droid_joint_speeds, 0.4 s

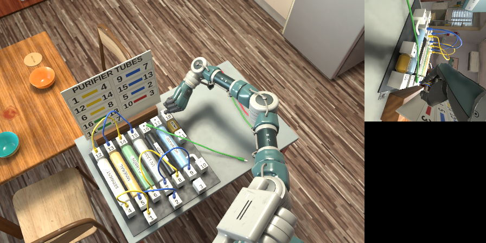R joints 61 67 -70 52 -32 84 13, 563 -425 916, 69 39 -61, -49 87 0, 7, tips 12 31 123, 20 62 128, 6 44 74, -10 40 64, -21 39 58. Torso joints 690. Base. Camera 132 190 2092, 25 -43 -87, -87 -49 -1

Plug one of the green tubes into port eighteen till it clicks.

[0.19, 0.04, -0.07, 0.30, -0.49, -0.03, -0.17, 0.87, 0.005, 0.000, 0.002, -0.005, -0.004, -0.001, 0.000, 0.000, 0.000, 0.000, 0.000, 0.003, -0.001, 0.000, 0.004, 0.000, 0.000, 0.000, 0.000]
